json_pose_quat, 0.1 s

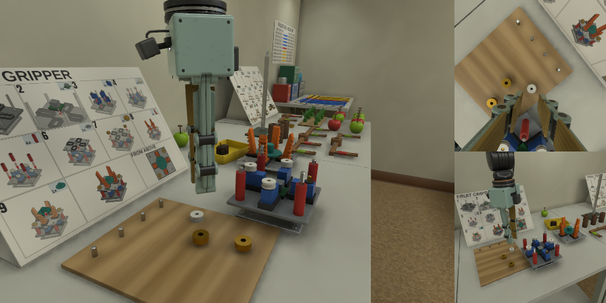R 812 -307 97, -3 0 -100, 32 -95 -1, 34. Base. Camera 758 120 278, 3 -95 -31, -100 -3 2
{"arm": {"position": [0.812, -0.307, 0.097], "rotation": [0.004, -0.986, -0.163, 0.013], "gripper": 0.034}, "base": [0.000, 0.000, 0.000]}

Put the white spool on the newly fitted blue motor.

{"arm": {"position": [0.824, -0.305, 0.062], "rotation": [0.000, -0.970, -0.245, 0.002]}}
